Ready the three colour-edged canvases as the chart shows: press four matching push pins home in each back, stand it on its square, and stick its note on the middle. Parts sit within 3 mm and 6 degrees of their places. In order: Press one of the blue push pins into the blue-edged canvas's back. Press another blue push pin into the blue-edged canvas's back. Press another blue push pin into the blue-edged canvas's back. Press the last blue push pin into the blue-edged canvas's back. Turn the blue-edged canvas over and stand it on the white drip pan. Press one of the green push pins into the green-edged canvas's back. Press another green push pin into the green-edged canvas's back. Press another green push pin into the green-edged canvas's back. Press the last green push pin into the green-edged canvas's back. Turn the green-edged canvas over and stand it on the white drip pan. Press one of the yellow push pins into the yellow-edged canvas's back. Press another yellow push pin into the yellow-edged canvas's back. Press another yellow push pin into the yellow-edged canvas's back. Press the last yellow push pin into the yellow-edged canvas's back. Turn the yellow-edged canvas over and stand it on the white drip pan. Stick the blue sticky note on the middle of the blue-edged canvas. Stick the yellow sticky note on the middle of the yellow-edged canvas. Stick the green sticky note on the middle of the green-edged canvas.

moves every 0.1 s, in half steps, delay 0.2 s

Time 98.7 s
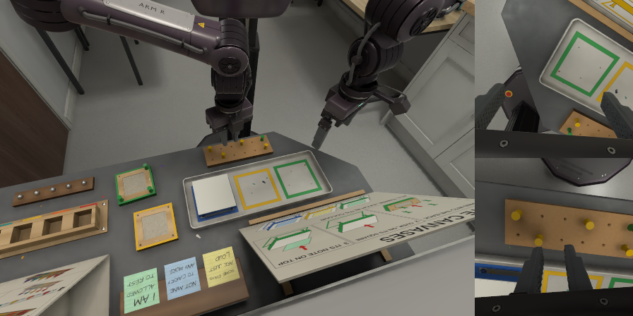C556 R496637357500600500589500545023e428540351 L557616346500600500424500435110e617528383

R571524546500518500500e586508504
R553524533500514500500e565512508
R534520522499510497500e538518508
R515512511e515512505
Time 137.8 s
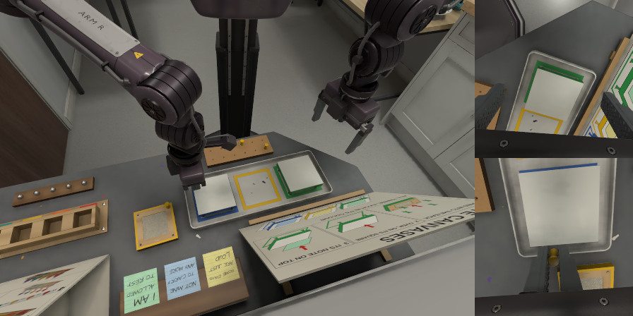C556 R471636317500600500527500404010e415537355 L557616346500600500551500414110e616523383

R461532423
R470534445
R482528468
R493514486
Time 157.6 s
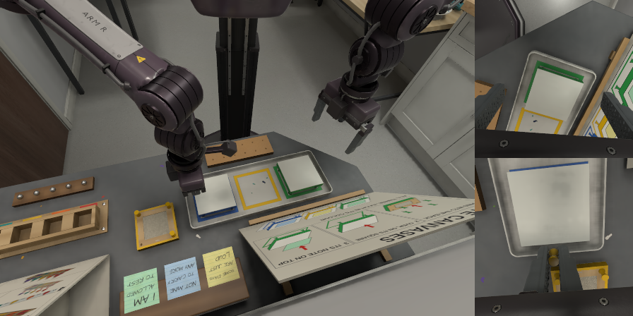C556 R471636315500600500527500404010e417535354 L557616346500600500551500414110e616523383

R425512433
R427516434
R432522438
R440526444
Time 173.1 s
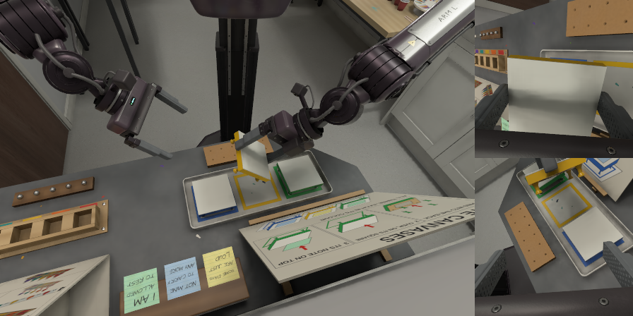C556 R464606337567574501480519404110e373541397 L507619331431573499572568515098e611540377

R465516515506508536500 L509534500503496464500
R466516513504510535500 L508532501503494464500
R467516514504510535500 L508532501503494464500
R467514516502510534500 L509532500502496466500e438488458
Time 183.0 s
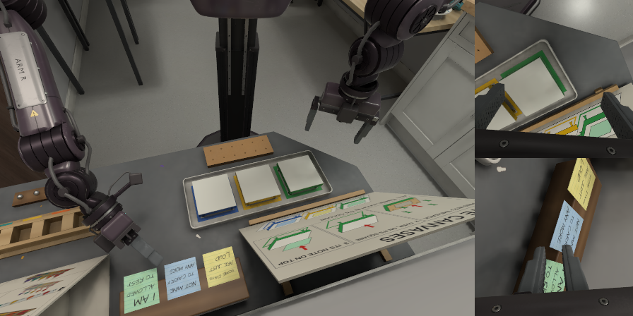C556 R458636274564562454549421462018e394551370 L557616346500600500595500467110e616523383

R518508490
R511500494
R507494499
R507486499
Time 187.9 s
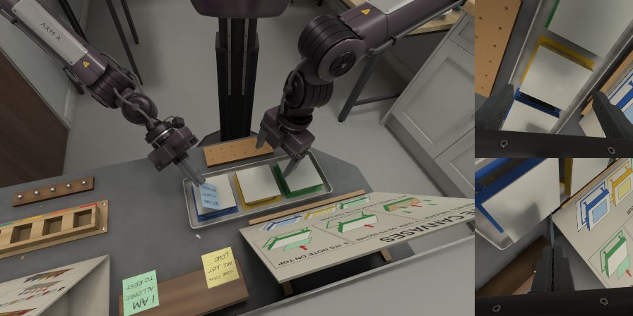C556 R478630319563555444574436521000e380546384 L518626331484599496558506419090e592528361

L433514474490532507500
L447512480490524507500
L466508489494516504500
R503498503 L485502495497508503500
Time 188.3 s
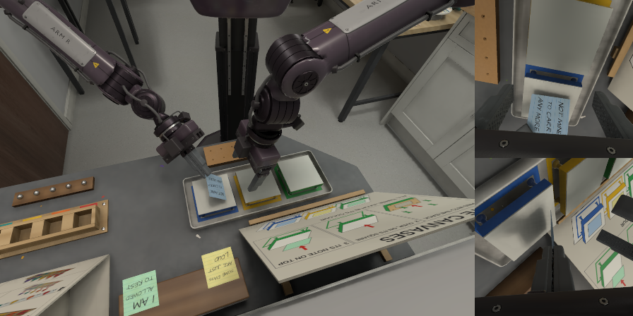C556 R480632325563554445574436521000e380549386 L501630325477597494534502406090e579530355

hold
L501498503
hold
hold
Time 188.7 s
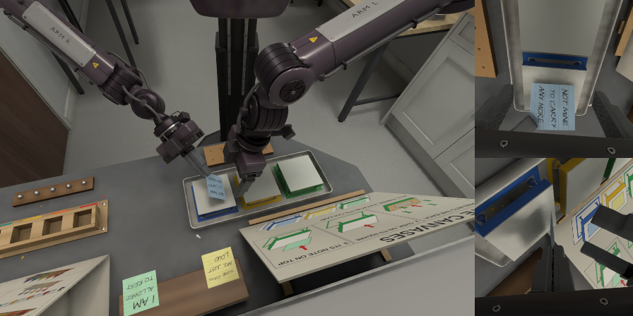C556 R480632325563554445574436521000e380549386 L496631323475597493527500404090e576531354

hold
R504500502
hold
hold
hold
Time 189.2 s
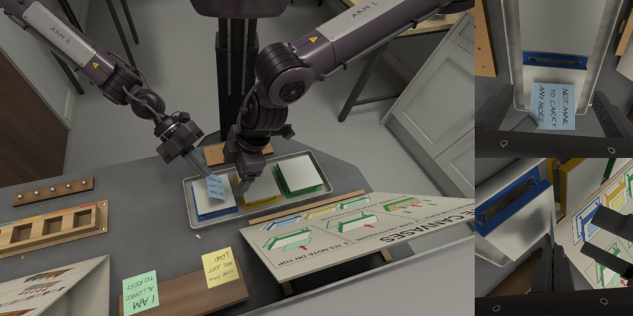C556 R480632325563554445574436521000e380549386 L495631323475596493527500404090e576532354

R501504503498502499500 L484512497500500500486
R500508504497502497500 L465528491
R498510504497502497500 L463540490
R499510502497504497500 L471546491e457524493
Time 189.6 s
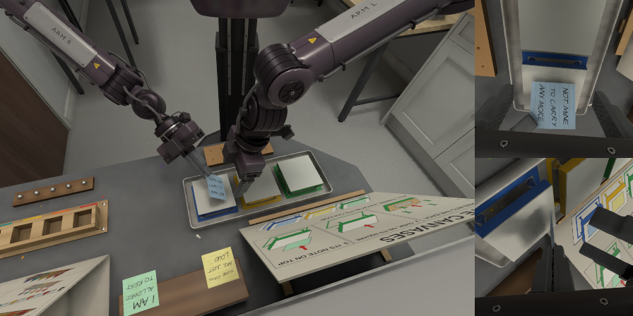C556 R481633325563554444573435521000e380549386 L494632322475596493527500404090e574532353

R502512505 L486544498
R502510505498502499500 L499536502
R499510502502506501500 L504526502
R494512499505510504500 L503518503
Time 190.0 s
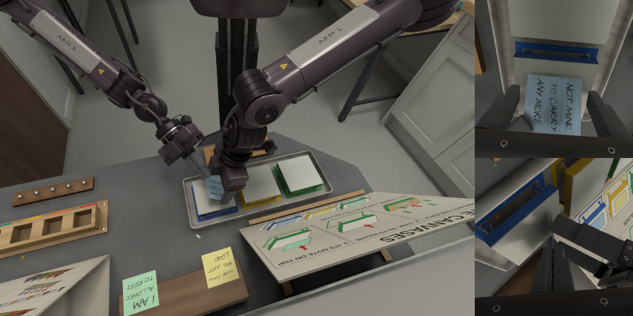C556 R480636325563552442572434521000e381552386 L487642320475597494527501404076e565538352

R490512498506510507500 L501508503
R491514500507510508500
R496514498507512508500 L502504501
R498514499507512508500
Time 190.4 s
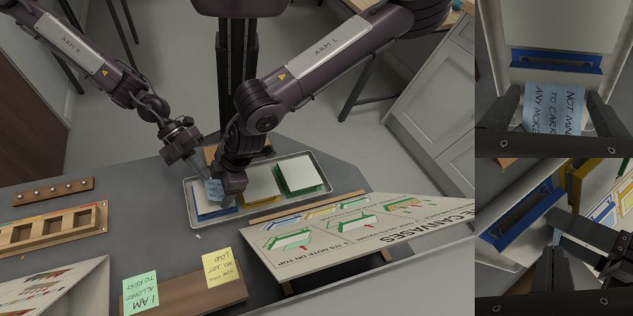C556 R479638325559555440575435514000e382553385 L488646320475596493527500404076e564541352

R500510500507510508500
R501508503506508505500
hold
R502500501502502501500
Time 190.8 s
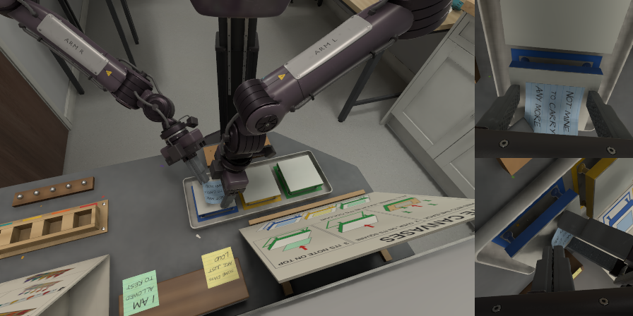C556 R478642324550561439579439504000e383554383 L487646320475596493527500404076e564541352

hold
hold
L501492503
L501482503500500500460
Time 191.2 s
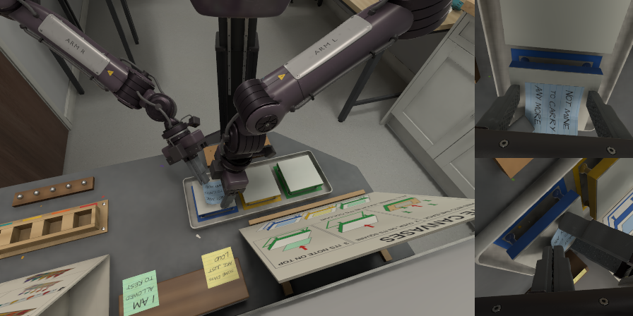C556 R478642324548563439580440501000e383554383 L487646320475597493527500404076e564541352

L498482499
L496492500502500501500
L497502503
L499506502
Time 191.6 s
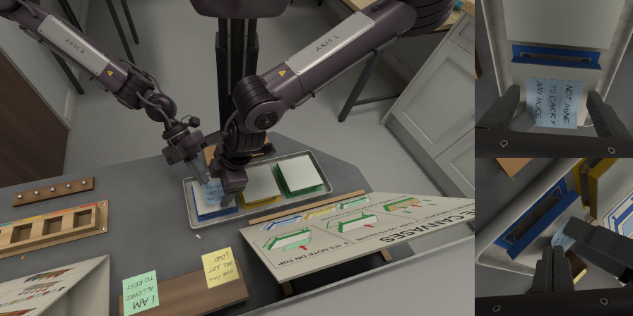C556 R478642324548563439580440501000e383554383 L487644320475597493527500404076e564539352

L502508501
L501508503
L503508503
L503508503
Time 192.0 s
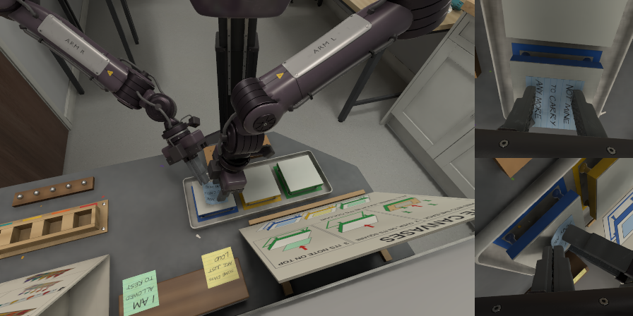C556 R478642324548563439580440501000e383554383 L486645320475597494527501404036e563541352

hold
R501500503500500500517
hold
hold
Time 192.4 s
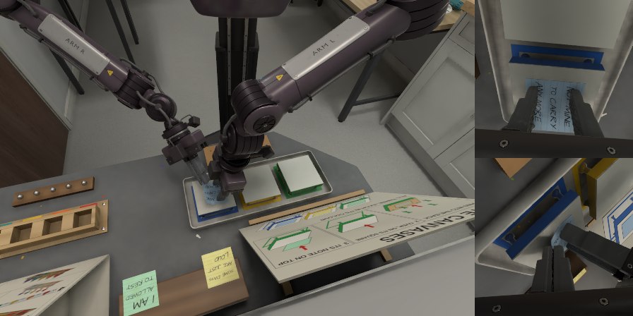C556 R478642324548563439580440501000e383554383 L486646320474596493527501404036e563541352

hold
hold
hold
hold
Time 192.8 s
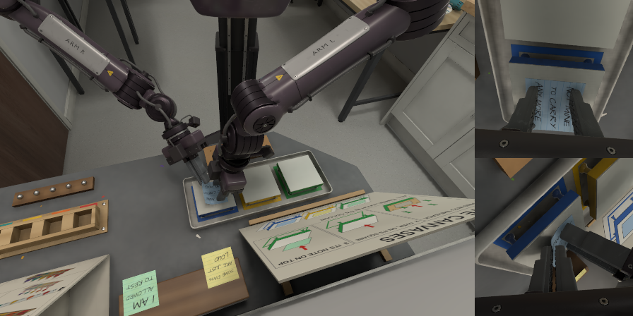C556 R478642324548563439580440501011e383554383 L486646320474596493527501404036e563541352

hold
hold
hold
hold
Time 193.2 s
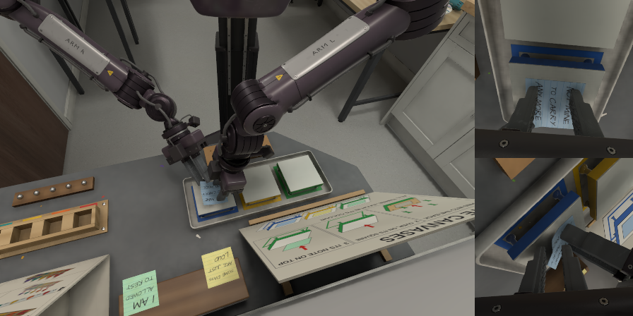C556 R478642325548563439580440501017e383554383 L486646320475596493527501404036e563541352

R496490509
R488482517
R483476523
R480470528 L504504502
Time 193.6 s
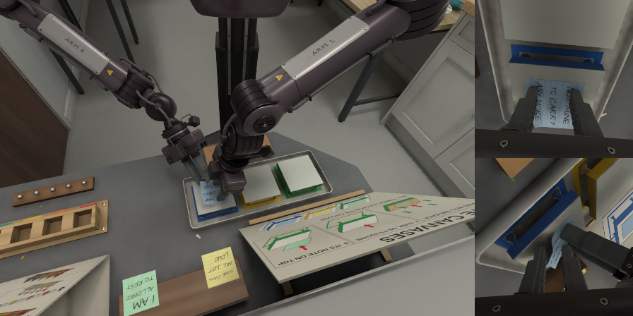C556 R477641325548563439580440501017e383553384 L486646320474596493527501404036e563541352

R470460537 L504494502
R458454544 L499484502
R452454542 L486482498
R453458536 L473488496
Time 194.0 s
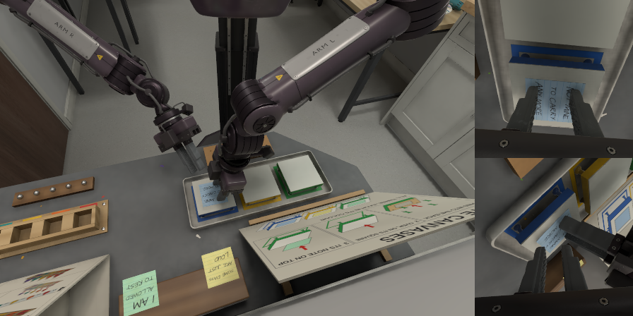C556 R472635331548563439580440501017e377549392 L487645320475597494527501404036e563541352

R460468526 L476502496
R473480516 L485512495
R489490506 L495516498
L500514500
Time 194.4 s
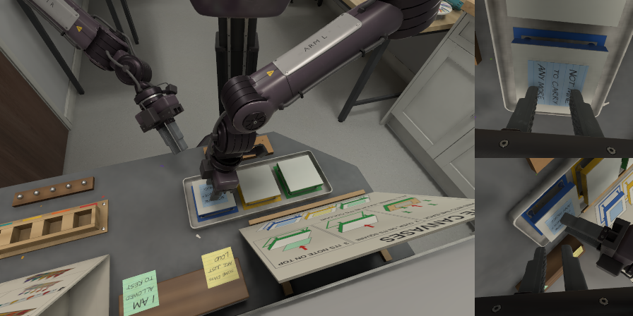C556 R461626339548563439580440501017e370541409 L482643319475597494527501404036e559541351

L502508501
L504504502
L504494502e496492498
L500484500
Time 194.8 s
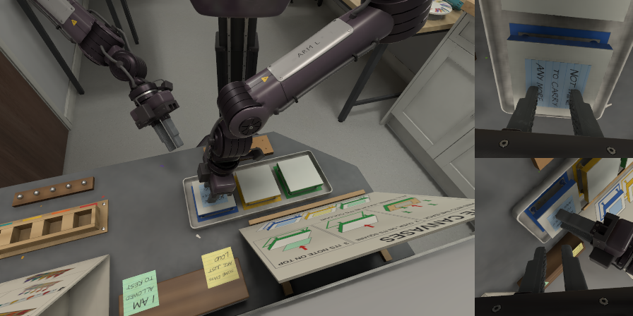C556 R460625340548563439580440501017e369540412 L481646318474596494527501404035e557543352

L486482498
L475490497
L477500496
L486510496
